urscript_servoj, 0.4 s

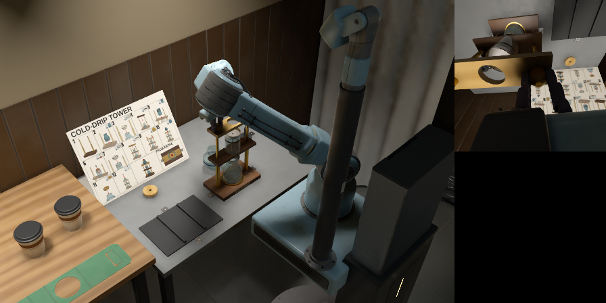R joints -57 53 -76 116 38 76 104, 501 56 310, 0 0 -100, -13 99 0, 24. Torso joints 576. Base. Camera -513 946 1285, 57 -52 -63, -67 -74 0
servoj([-0.9909, 0.9278, -1.3325, 2.0203, 0.6700, 1.3240, 1.8108])
rq_move(171)
set_torso([0.576])
set_base([0.000, 0.000, 0.0000])

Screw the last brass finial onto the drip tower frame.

servoj([-1.0521, 1.1121, -1.5203, 2.0542, 0.7214, 1.5732, 2.4647])
rq_move(255)
set_base([0.000, 0.000, 0.0003])
